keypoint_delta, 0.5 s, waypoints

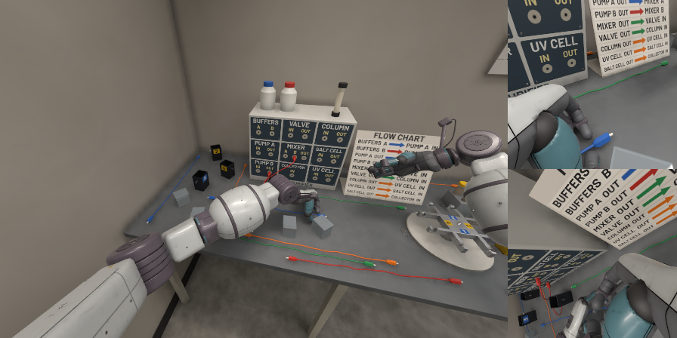R 409 371 528, -99 16 -4, 11 81 57, 7, tips 24 39 133, 27 77 135, 8 55 93. L 263 615 526, 42 87 -25, -46 -3 -89, 9, tips 25 -37 133, 26 -79 135, 9 -54 93. Base. Camera 1414, 0 58 82, 100 0 0

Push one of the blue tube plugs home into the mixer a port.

R500501501501503502500496497t500500500i500500500m500500500 L500504500502499507495499493t499495500i501507500m500500499 B500500500
